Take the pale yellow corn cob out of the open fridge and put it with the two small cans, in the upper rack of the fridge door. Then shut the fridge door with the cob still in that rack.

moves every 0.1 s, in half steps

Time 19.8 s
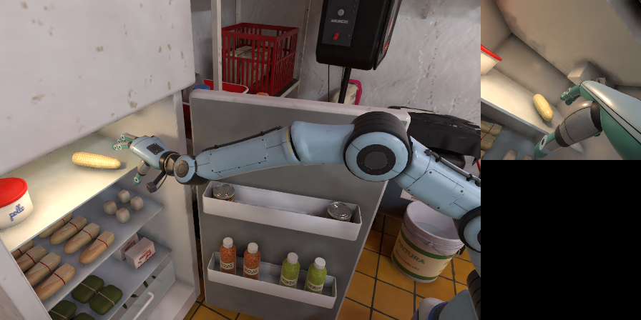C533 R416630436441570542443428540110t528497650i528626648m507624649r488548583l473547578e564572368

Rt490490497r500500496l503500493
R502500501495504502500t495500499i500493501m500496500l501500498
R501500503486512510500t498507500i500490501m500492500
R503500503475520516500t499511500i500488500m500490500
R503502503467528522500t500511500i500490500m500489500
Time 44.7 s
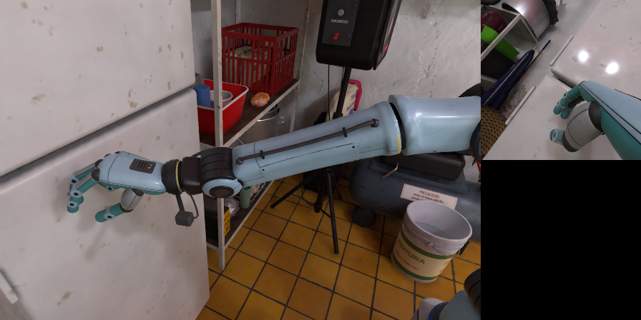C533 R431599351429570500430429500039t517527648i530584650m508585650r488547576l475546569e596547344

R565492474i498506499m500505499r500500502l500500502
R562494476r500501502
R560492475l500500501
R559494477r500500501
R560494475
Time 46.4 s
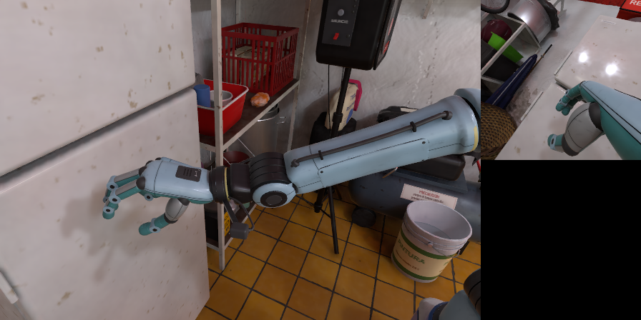C533 R451596343429571499429429500050t517522648i528590649m508590649r488548579l474546571e616542340

done
